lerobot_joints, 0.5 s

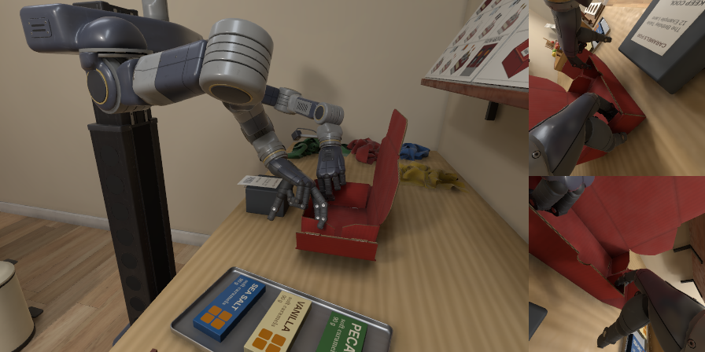R joints 15 95 -118 113 50 -96 105, 424 -128 60, 1 -40 -92, 99 -13 7, 96, tips 15 -13 123, 24 97 126, 6 106 125, -10 40 66, -21 39 60. L joints 42 73 -94 91 87 -57 -52, 485 87 35, 23 11 -97, 5 99 13, 11, tips 15 -30 125, 23 -57 125, 6 -57 124, -10 -42 59, -22 -40 54. Torso joints 532. Base. Camera 525 -714 378, -27 90 -34, 96 28 -1
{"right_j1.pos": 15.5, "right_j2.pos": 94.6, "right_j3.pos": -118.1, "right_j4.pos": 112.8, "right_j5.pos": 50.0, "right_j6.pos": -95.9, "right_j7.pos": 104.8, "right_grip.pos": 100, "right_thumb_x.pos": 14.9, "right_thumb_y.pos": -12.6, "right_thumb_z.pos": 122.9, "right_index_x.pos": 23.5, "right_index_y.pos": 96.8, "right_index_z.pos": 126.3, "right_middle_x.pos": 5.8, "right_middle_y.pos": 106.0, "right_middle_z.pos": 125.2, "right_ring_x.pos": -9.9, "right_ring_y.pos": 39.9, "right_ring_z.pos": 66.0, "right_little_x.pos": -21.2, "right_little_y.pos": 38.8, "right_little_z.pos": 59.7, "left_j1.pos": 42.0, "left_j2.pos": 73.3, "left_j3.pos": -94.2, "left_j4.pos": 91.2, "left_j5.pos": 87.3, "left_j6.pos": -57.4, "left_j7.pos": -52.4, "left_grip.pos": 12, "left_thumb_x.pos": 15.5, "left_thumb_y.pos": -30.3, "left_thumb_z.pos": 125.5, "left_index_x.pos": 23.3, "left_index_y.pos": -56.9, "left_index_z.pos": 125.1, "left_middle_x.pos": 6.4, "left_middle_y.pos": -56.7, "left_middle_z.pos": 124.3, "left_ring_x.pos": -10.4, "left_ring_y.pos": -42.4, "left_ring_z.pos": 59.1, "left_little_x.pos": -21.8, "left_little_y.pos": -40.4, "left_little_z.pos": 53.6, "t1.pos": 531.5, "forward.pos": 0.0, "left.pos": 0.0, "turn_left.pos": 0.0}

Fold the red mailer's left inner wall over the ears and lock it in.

{"right_j1.pos": 28.4, "right_j2.pos": 95.5, "right_j3.pos": -114.9, "right_j4.pos": 119.2, "right_j5.pos": 46.1, "right_j6.pos": -83.5, "right_j7.pos": 106.2, "right_grip.pos": 100, "right_thumb_x.pos": 14.9, "right_thumb_y.pos": -12.7, "right_thumb_z.pos": 123.1, "right_index_x.pos": 16.5, "right_index_y.pos": 95.4, "right_index_z.pos": 126.1, "right_middle_x.pos": 14.7, "right_middle_y.pos": 103.1, "right_middle_z.pos": 125.2, "right_ring_x.pos": -9.9, "right_ring_y.pos": 40.0, "right_ring_z.pos": 66.1, "right_little_x.pos": -20.9, "right_little_y.pos": 38.7, "right_little_z.pos": 59.7, "left_j1.pos": 43.4, "left_j2.pos": 72.9, "left_j3.pos": -94.1, "left_j4.pos": 91.2, "left_j5.pos": 87.9, "left_j6.pos": -57.4, "left_j7.pos": -53.9, "left_grip.pos": 0, "left_thumb_x.pos": 16.5, "left_thumb_y.pos": -51.6, "left_thumb_z.pos": 118.4, "left_index_x.pos": 22.5, "left_index_y.pos": -50.5, "left_index_z.pos": 122.0, "left_middle_x.pos": 5.4, "left_middle_y.pos": -51.6, "left_middle_z.pos": 122.3, "left_ring_x.pos": -10.4, "left_ring_y.pos": -42.6, "left_ring_z.pos": 57.1, "left_little_x.pos": -21.8, "left_little_y.pos": -41.4, "left_little_z.pos": 52.1, "t1.pos": 531.7, "forward.pos": 0.0, "left.pos": 0.0, "turn_left.pos": 0.0}
